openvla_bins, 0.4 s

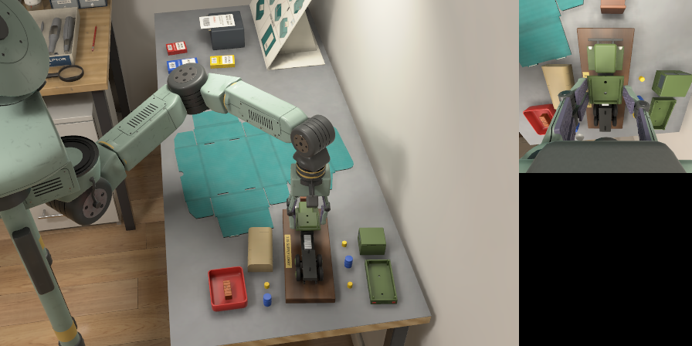R 112 101 1456, 1 72 69, 100 -1 -1, 57. Base. Camera 1183, -2 -72 -69

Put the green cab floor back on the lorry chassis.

128 130 131 128 128 128 104 128 128 128
